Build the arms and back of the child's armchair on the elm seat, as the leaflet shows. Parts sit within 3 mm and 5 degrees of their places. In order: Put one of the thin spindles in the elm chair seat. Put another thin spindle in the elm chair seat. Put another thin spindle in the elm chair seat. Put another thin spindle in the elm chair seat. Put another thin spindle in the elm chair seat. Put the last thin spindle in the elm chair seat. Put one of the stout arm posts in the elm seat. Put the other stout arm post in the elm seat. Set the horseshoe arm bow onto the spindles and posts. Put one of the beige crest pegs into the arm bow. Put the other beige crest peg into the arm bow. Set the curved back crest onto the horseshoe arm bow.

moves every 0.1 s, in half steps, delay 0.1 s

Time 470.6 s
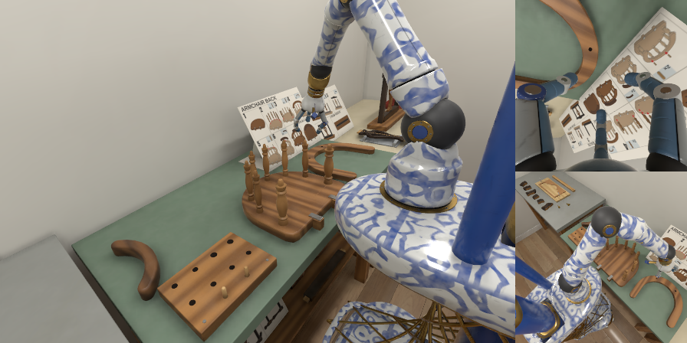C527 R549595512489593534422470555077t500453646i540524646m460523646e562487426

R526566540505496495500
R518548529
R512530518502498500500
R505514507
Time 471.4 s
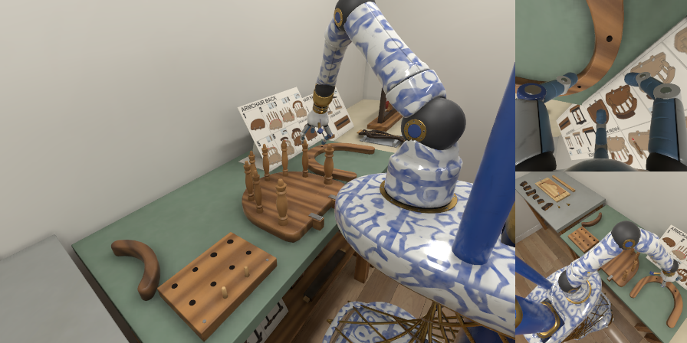C527 R555611523491593537419471552077t500453646i540524646m460523646e565497440

R493518518481500496500
R491526526472500493500
R492532530468500492500
R492538532466500492500
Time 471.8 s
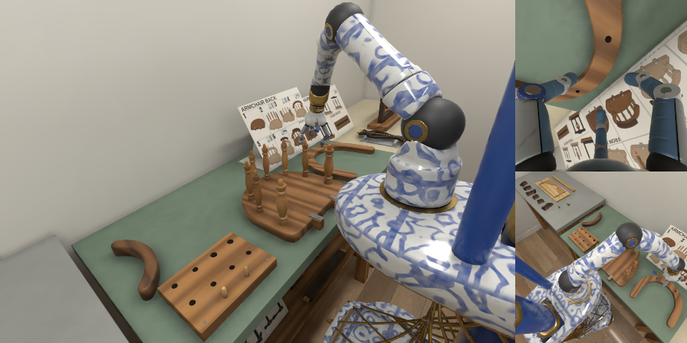C527 R554615526494597524419481555077t500453646i540524646m460523646e559506445

R491544528468500492500
R495552517479500496500
R500554508492500500500t500503500i498498500m502499500
R498542502t500508500i493496500m507496500
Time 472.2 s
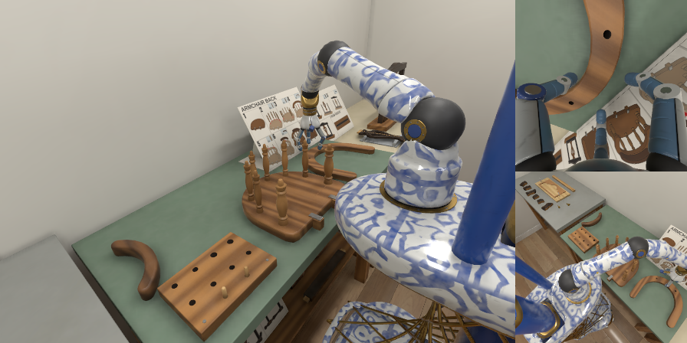C527 R553627531500600501418500557077t500453646i540524646m460523646e558530457

R498528500t500512500i490494500m510494500
R500514500t500512500i490494500m510494500
R500504500500500500500t500498500i490494500m510494500
Ri490494500m510494500
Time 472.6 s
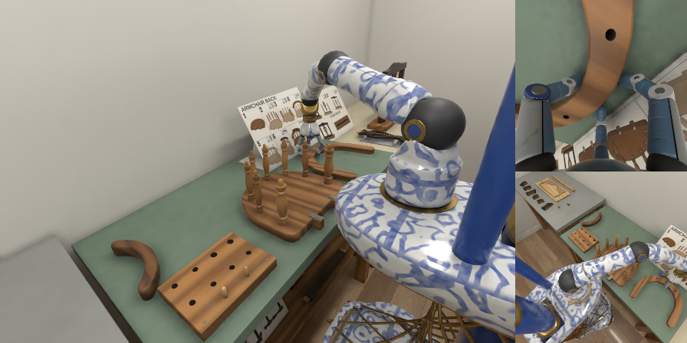C527 R553632531500600501418499557058t500462647i532518646m468518646e558532458

Rt500507499i495497499m504497499
Rt500521495i483490492m516490492
Rt500531490i473484484m527484484
Rt500531488i471481481m529481481
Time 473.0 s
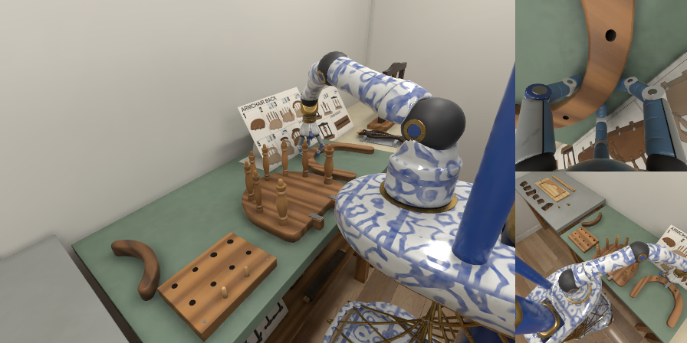C527 R553632531500600501418500557047t500462647i524516646m476516646e558532458

Rt500534486i478479484m523479484
Rt500535485i487479489m513479489
Rt500534486i490479491m510479491
Ri491478490m510478490
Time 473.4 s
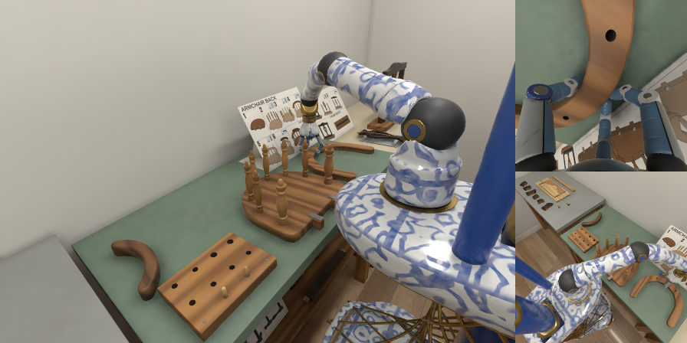C527 R552632531500600500418500557034t500463647i510515641m489515641e558533458

hold
Rt500535485i492477490m509477490
hold
Ri493477491m508477491
R500498502
Ri494476491m506476491
hold
Ri496476491m505476491
hold
R500490500t500536484i497476492m504475491
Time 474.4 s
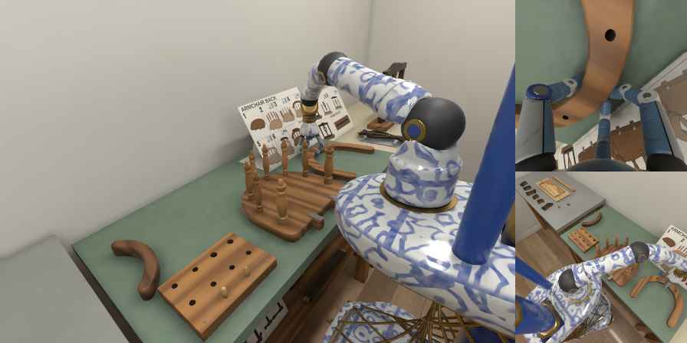C527 R552632531500600501418500558034t500462647i511515642m489515642e558533458

R500478500i498475493m503475492
R500464500
R500450500i499475493m501475493
R500430498
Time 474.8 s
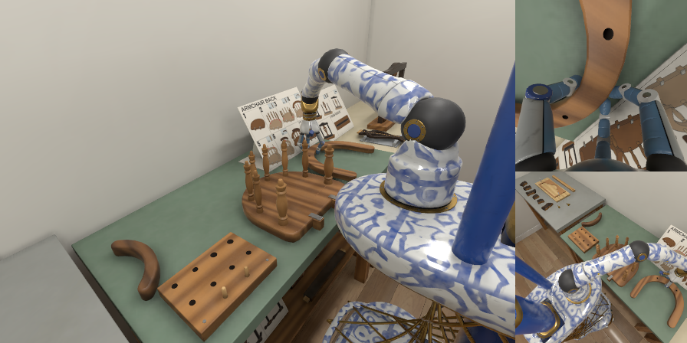C527 R552628531499600501418499558033t500461647i511514642m489514642e559530457

R502412498i500476493m500475493
R502402498
R500400498e499464482
R495402495e494466481
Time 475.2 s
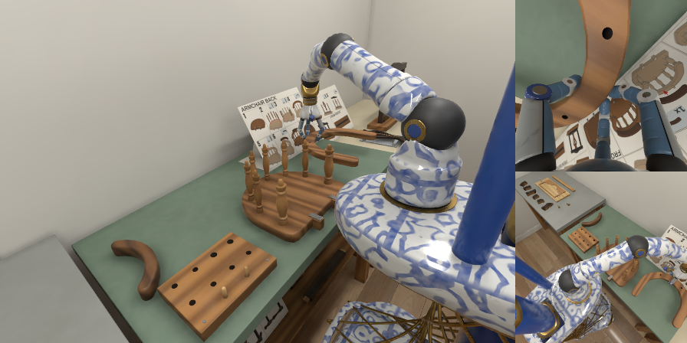C527 R553610531499600502418498557033t500460647i512513642m489513642e560519454

R489402486t500538483i500477494m499476494
R482408471497502496500
R471416457497504496500
R458434443497504496500
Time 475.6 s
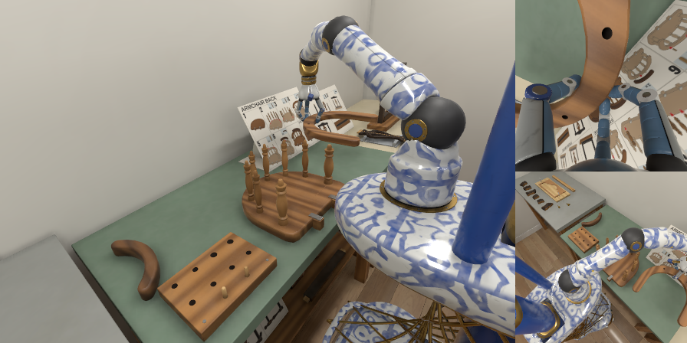C527 R549587526499600502419498558033t500460647i512513642m489513642e558506444

R450454430495504497500
R446470423495506497500
R446484421495506495500
R444492419495504495500
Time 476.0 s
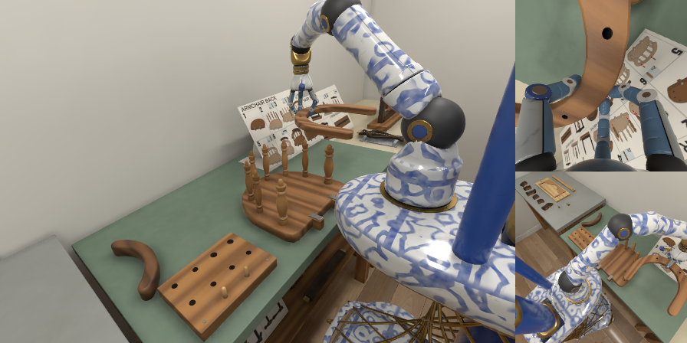C527 R540578513500600501421499561033t500460647i512513642m489513642e555497434

R444496421495504497500
R444498419495506497500
R444498419495506495500e476484450
R444500421495504495500e478488451
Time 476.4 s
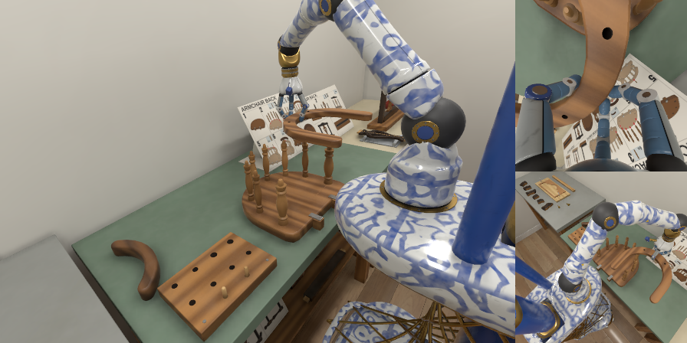C527 R528578495501600500423501564033t500460647i512513642m489513642e551490421

R447504425495504497500e486488458
R458506439e488492470
R471506457
R483504475
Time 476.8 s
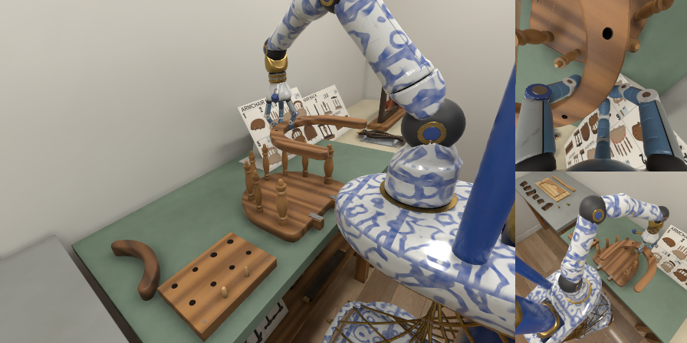C527 R516579477503600498425503566033t500460647i512513642m489513642e548486410

hold
R500498498
R502498500495500497500
hold
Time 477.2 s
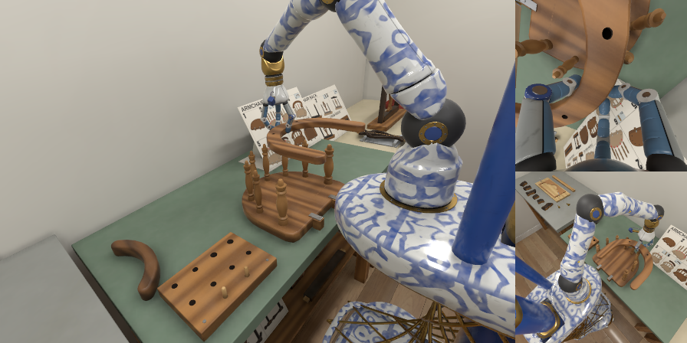C527 R515580475503600498425503566033t500460647i512513642m489513642e548486410

hold
R500498500 B502504500
B507515500
B512529500
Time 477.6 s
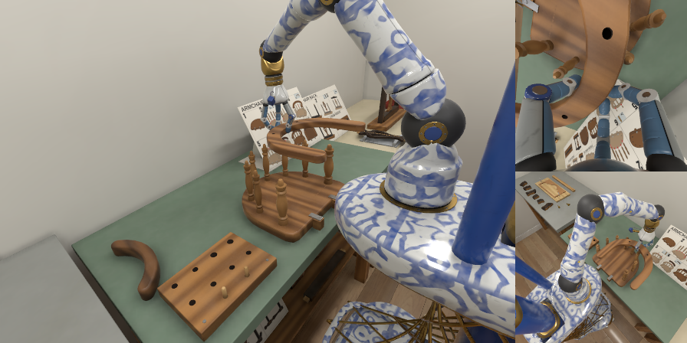C527 R514580475503600497425504566033t500460647i512513642m489513642e544486409

B516538500
B517540500
B516536500
B511525500
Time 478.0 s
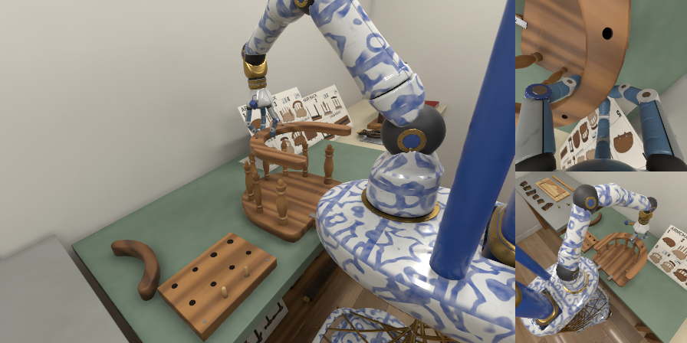C527 R499580468503600497425504566033t500460647i512513642m489513642e531486403

hold
hold
hold
hold
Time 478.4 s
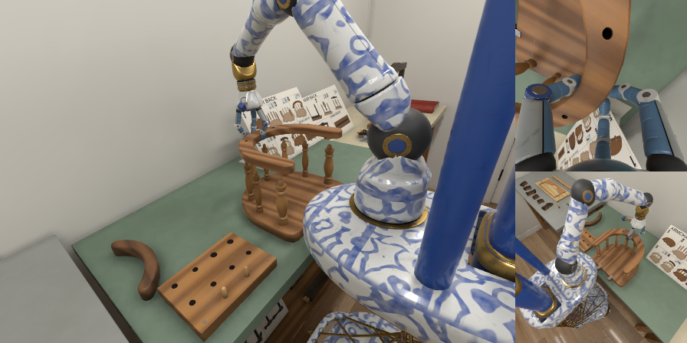C527 R493580465503600497425504566033t500460647i512513642m489513642e525486400

hold
hold
hold
hold
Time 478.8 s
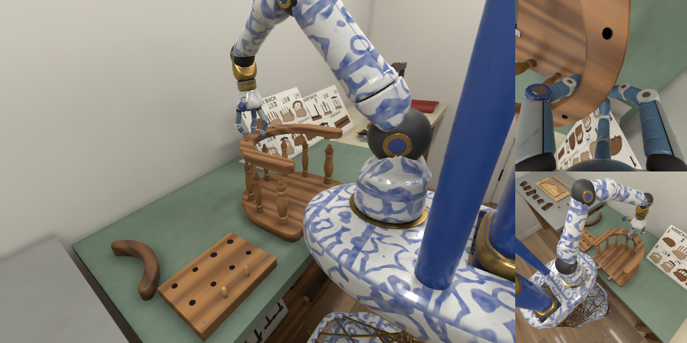C527 R493580465503600497425504566033t500460647i512513642m489513642e525486400

R498508500
R496518499500502498500
R496520499
R498518498500502498500
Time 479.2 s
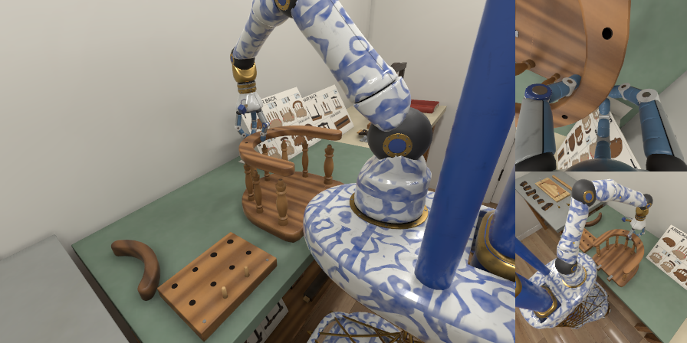C527 R492583465503600497426504567033t500460647i512513642m489513642e524487400

R500518500
R500516500500500498500
R500512500
R500510498
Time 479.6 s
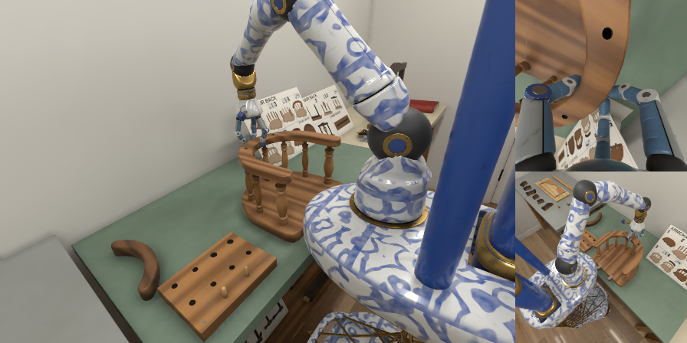C527 R492587465503600498426504567033t500460647i512513642m489513642e523488401

R502512498
R500512500
R500512500
R500510500
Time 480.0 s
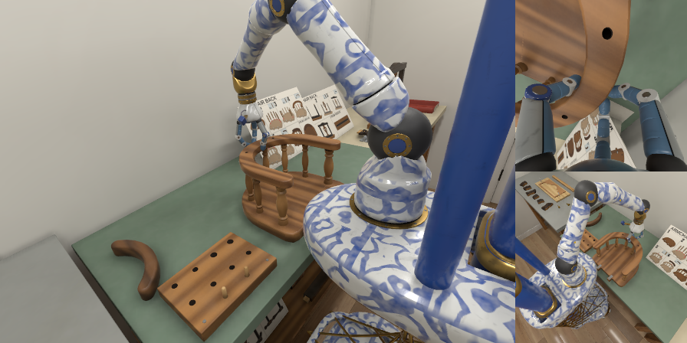C527 R492590465503600498426504567033t500460647i512513642m489513642e522489402

hold
R502502498
hold
R500502500
R500504500500500500500t500530488i499484496m501484496
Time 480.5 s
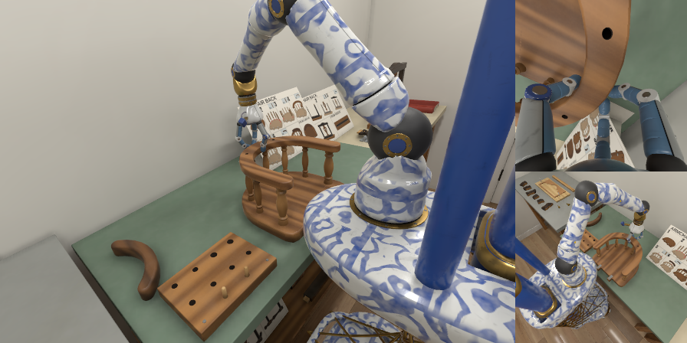C527 R492591465503600498426503567033t500460647i512513642m489513642e522490402

Rt500511497i499496499m501496499
Rt500499500i501500500m499500500
Rt500499500i501501500m499500500
Rt500499500i502500500m498500500
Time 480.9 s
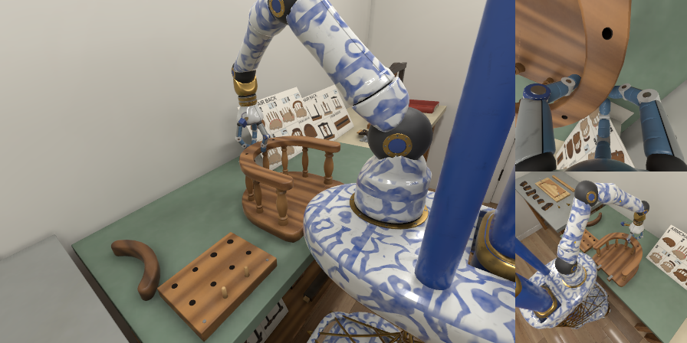C527 R492591465503600499426503567036t500458647i512514642m489514642e522489402

Rt500499500i503501500m497501500
Rt500496500i509503502m491503502
Rt500496500i519507504m481507504
Rt500498500i517505504m482505504
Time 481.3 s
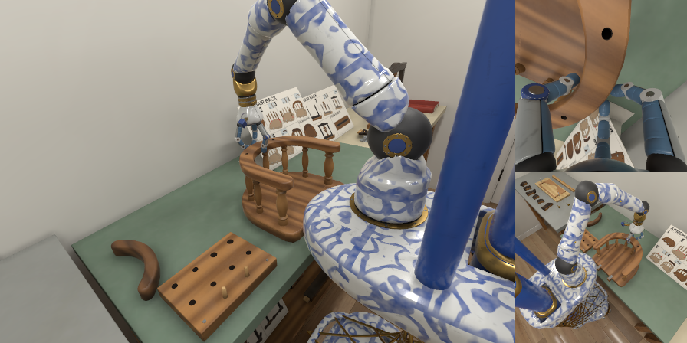C527 R492592465503600498426504567045t500455647i517516643m483516643e522490402

R500500500t500501500
R500498500t500499500i509502501m491502501
R500482500t500495500i510504501m491504501
R498462498500500502500t500503500i498498501m502498501
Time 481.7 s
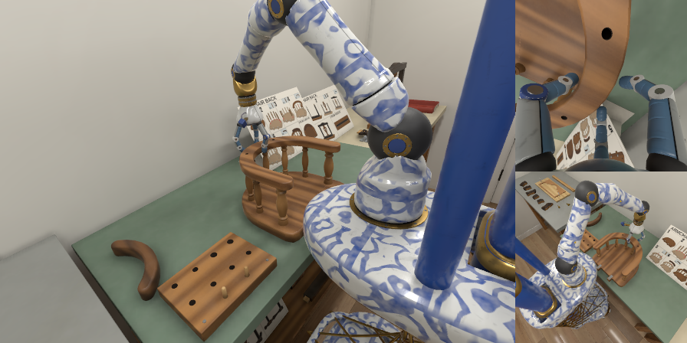C527 R492591465503600498426504567067t500454647i534520646m466521646e522490402

R486442490505498505500t500510500i490494500m509494500
R472434479510498510500t500512500i490493500
R454454462518496517500t500513500i489493500m511493500
R440482451523494524500t500513500i491494500m510494500
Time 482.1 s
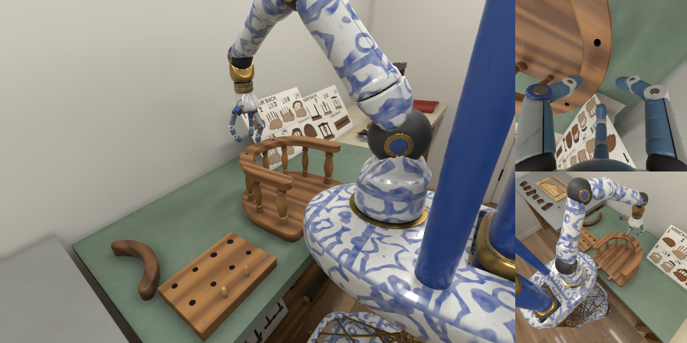C527 R487579462497600504425495566052t500463647i528516647m472516647e526484397

R436498441522494528500t500513500i495497500m504497500
R438500431520494529500t500506500i496498500m504498500
R446500419512492522500t500501499i498499499m502499499
R450500410505492515500t500504498i492496497m508496497
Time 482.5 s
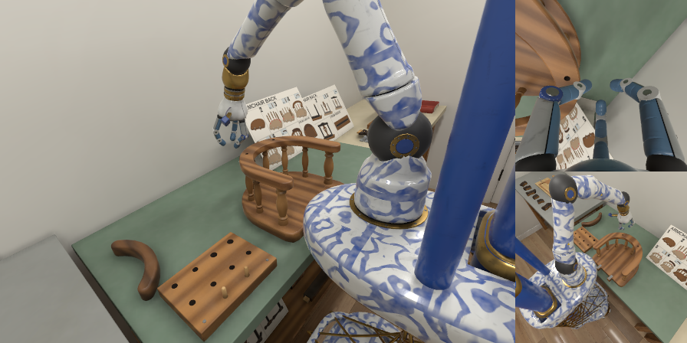C527 R471578445475595519426468559032t500475647i520511647m480512647e536476384

R459502404500492508500t500503500i499500500m501499500
R472506397495492505500t500504499i495497498m504497498
R486512395493492503500t500508497i490494496m510494496
R496516395492490502500t500500501i502501501m498501501
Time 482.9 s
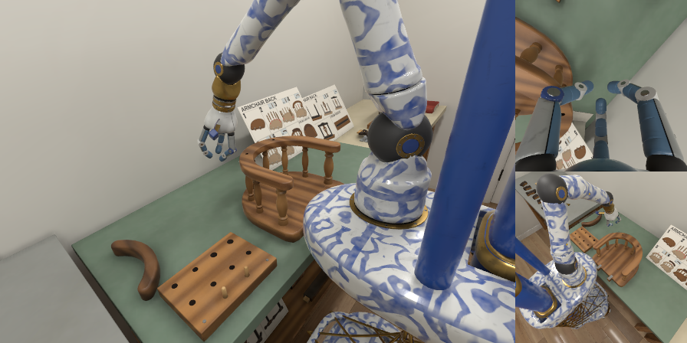C527 R465580422469594516424466555018t500481645i514508644m486508644e541474377

R505522399494490499500
R513526400493492497500
R521530400491492496500
R526532403491492494500
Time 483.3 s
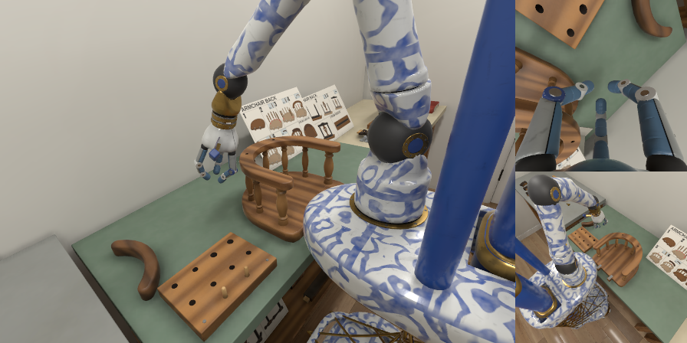C527 R468585399469595509420469551026t500479647i518511647m481510646e545472373

R530532405492492491500
R535534406492492491500
R539534407492492491500
R540534411492492489500e497502476
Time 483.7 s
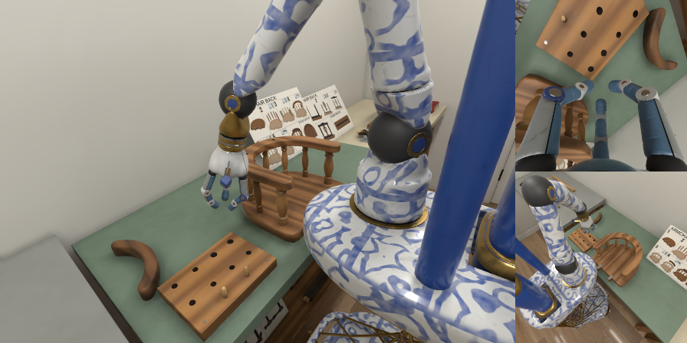C527 R476593378475597503415477548027t500479647i519511647m481511646e546472369

R539530415495492483500
R538528421497492474500
R528522444497494476500
R518514464499496482500
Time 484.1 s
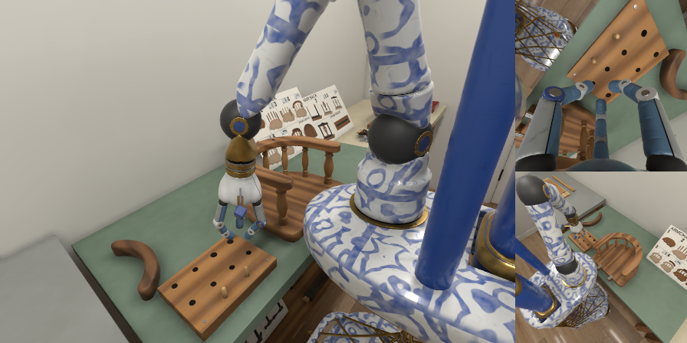C527 R485600362490600500411491544027t500479647i519511647m481511646e542474363

R509504482
hold
hold
hold
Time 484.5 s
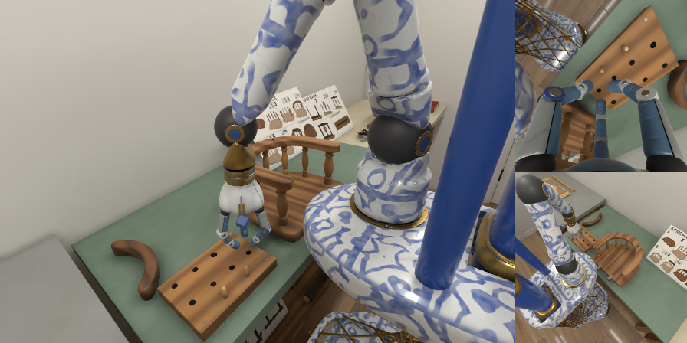C527 R486600359494600500410495543027t500479647i519511647m481511646e541474362

hold
hold
R500500500
R498502500
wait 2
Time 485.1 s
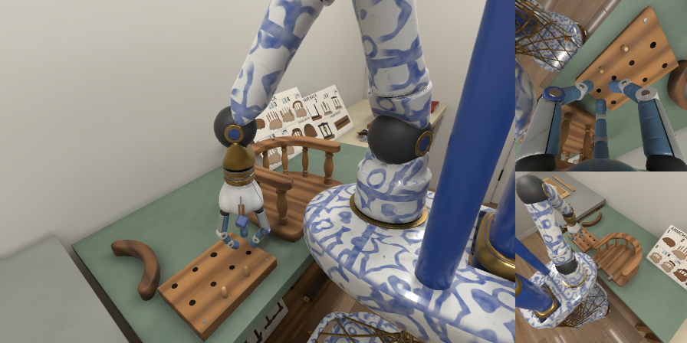C527 R486601359494600499410495543027t500479647i519511647m481511646e541475362

hold
R500514500500500498500
R496534499499500496500
R491556498501500494500
R491570496500500492500
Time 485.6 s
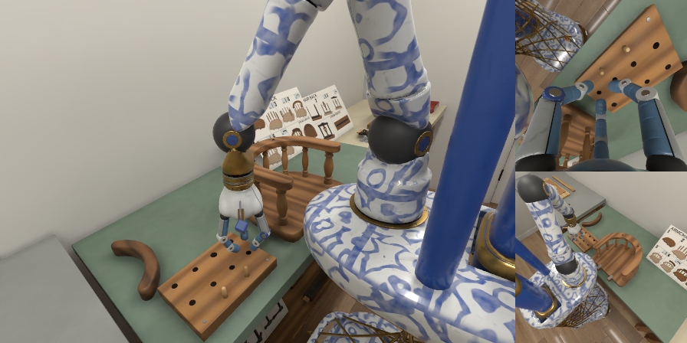C527 R485604359496600499410496543027t500479647i519511647m481511646e537476361

R495570497
R498560500t500504500i498499500m502499500
R502542502500500500500t500506500i496497500m504498500
R502526500t500506500i496497500m504498500
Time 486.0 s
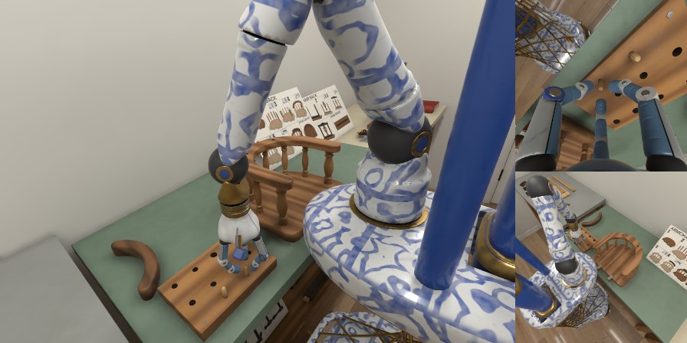C527 R484619359500600500410500543026t500479647i518511647m481511647e522484357

R500512500t500506500i495497500m504498500
Rt500506500i495498500m504498500
Ri495498500m504498500
Ri496498500m504497500
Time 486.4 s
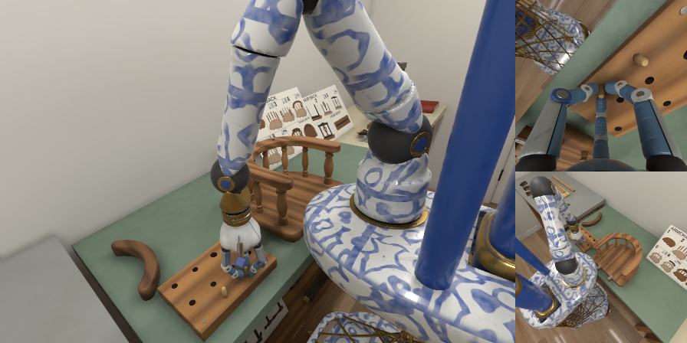C527 R484623359500600500410500543013t500487647i513507647m486508647e519487357

Rt500502499i499499499m501499499
Rt500506497i493496496m506496496
Rt500510495i488493493m511494493
R500500500t500510495i488493493m512493493
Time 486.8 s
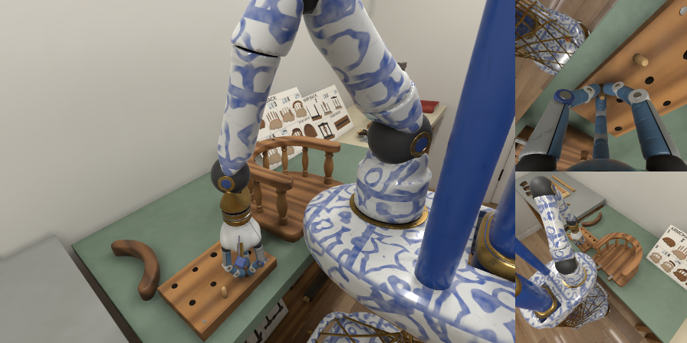C527 R484623359500600500410500543006t500491646i510506646m489506646e519487357

R500498500t500511495i487493492m513493493
R500488500
R500472500t500510495
R499456504t500509495i488494493m511494494
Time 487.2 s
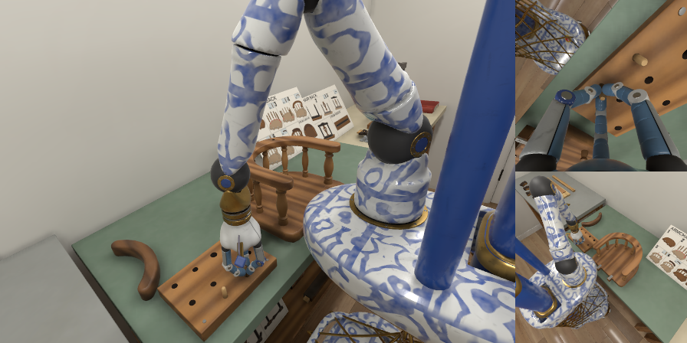C527 R484621359500600500410500543004t500492646i509505646m489506646e522485357

R498442511t500508496i490494494m510495495
R492432530t500507496m509495495
R486426552i491495495
R482424565t500506496
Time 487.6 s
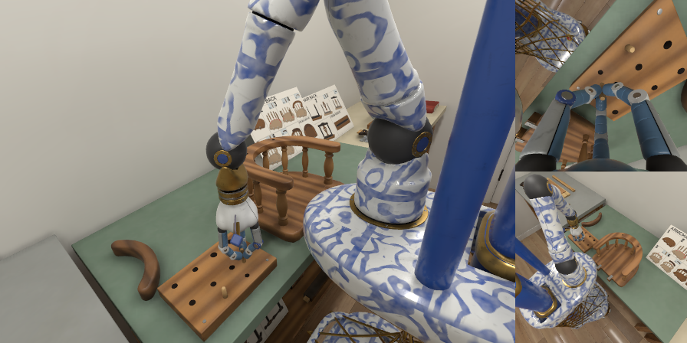C527 R483609362499600500410500543005t500492646i509506646m489506646e530479360

R481426571
R482430575
R484430576t500509496i489494494m511494494
R487432580t500510495i487493492m513493493
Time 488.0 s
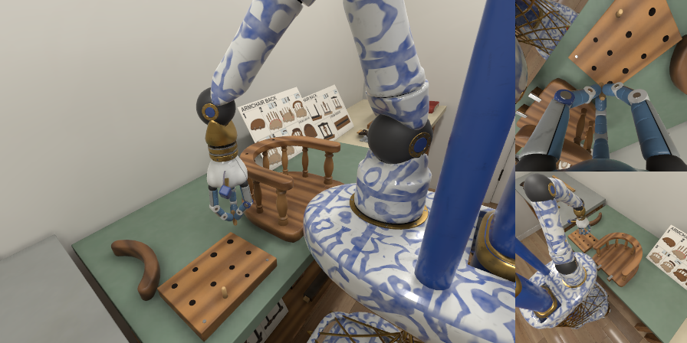C527 R479591379499600499410500543005t500492646i509505646m489506646e540474369

R488438584i486493492
R488446588i487493492
R493454593i488494493m512494493
R498468596
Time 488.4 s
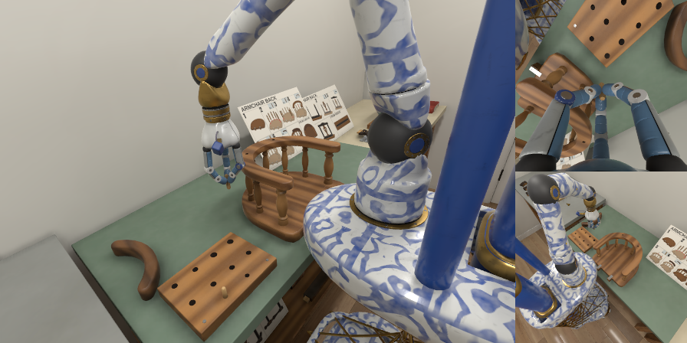C527 R476579396500600500410500543004t500492646i509505646m489506646e542474373

R503480601t500508496m511495494e475508517
R509490602i489495494e471510520
R516496603e472512526
R526500601
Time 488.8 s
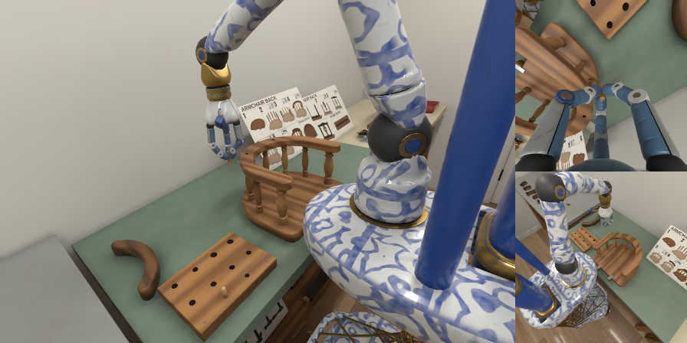C527 R477574418500600499410500543005t500492646i509505646m490506646e537475377

R533500598
R541500596m510495495
R548500593
R557500585
